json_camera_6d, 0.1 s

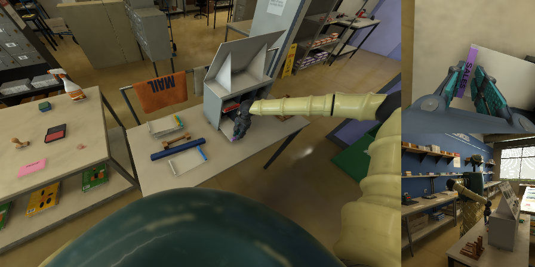R 250 10 905, 0 63 78, -48 -68 55, 24. Base. Head 8 51. Camera 766, 0 -62 -78
{"arm": {"position": [0.250, 0.010, 0.905], "rotation": [-0.879, 0.371, -0.301, -0.477, -0.684, 0.552], "gripper": 0.024}, "base": [0.000, 0.000, 0.000], "head": [0.136, 0.897]}

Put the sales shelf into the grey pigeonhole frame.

{"arm": {"position": [0.234, -0.012, 0.924], "rotation": [-0.879, 0.373, -0.299, -0.478, -0.685, 0.550], "gripper": 0.027}, "base": [0.000, 0.000, 0.000], "head": [0.138, 0.897]}
